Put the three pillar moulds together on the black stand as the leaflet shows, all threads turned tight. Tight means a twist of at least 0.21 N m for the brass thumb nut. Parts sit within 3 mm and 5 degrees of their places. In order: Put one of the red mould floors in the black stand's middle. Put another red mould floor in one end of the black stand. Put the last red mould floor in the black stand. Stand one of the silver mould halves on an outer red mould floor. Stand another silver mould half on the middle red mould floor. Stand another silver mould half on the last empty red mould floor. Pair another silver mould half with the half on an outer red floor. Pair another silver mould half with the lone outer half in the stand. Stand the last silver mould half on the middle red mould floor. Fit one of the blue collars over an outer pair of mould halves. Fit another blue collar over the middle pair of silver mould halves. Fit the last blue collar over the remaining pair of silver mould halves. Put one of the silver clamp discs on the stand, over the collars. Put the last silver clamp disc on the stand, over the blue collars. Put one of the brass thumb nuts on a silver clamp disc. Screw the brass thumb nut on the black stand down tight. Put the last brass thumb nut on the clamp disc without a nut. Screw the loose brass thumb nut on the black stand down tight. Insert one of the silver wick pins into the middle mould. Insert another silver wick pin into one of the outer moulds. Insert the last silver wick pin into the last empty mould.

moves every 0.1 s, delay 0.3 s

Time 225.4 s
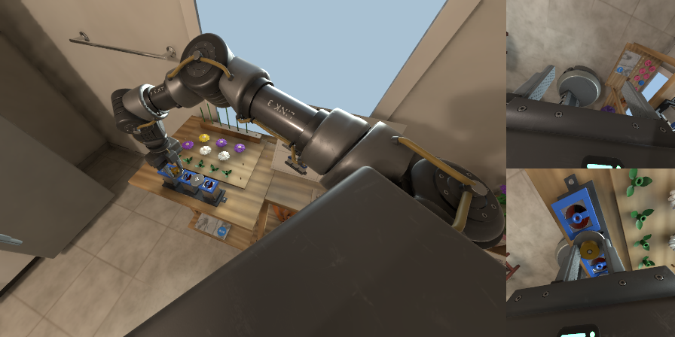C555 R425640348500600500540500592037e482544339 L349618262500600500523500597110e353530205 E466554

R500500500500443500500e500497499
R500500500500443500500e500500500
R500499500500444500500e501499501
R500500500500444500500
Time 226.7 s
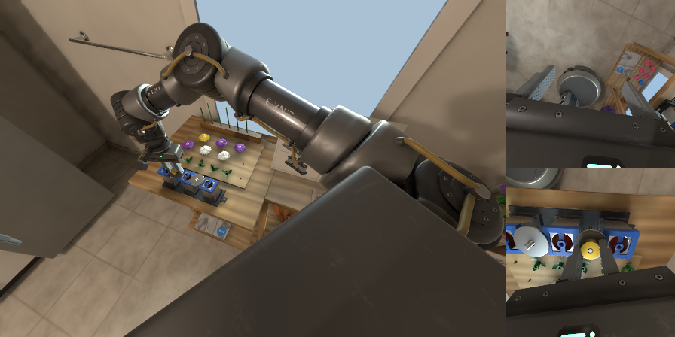C555 R425639347500600500400500508027e481540337 L350618262500600500523500597110e353529205 E466554

R500500500500558500500
R500500500500558500500
R500500501500558500500
R500500501500558500500
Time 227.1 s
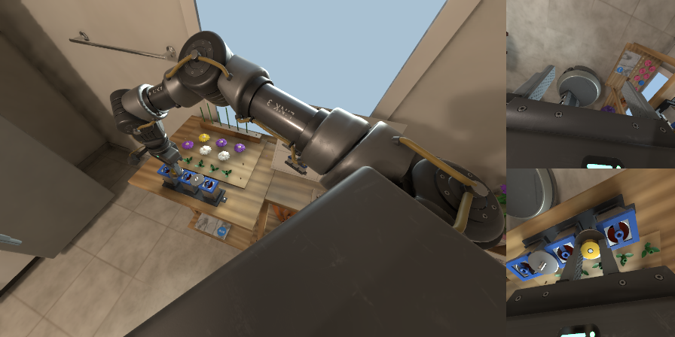C555 R425639347500600500428500569027e482546339 L349618262500600500523500597110e353529205 E466554

R500500501500559500500e501507502
R500500501500559500500e501502502
R500500501500558500500e501501502
R500500502500558500500e500499500
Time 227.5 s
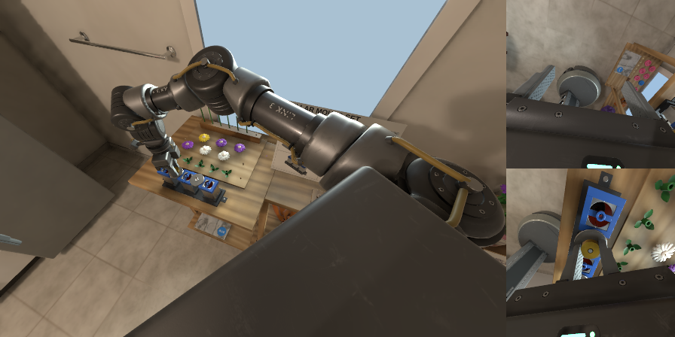C555 R425639347500600500506500600027e483551340 L349618262500600500523500597110e353529205 E466554

R500500502500558500500e500499500
R500500502500558500500e500501500
R500500502500558500500e501501501
R500500502500558500500e500498499
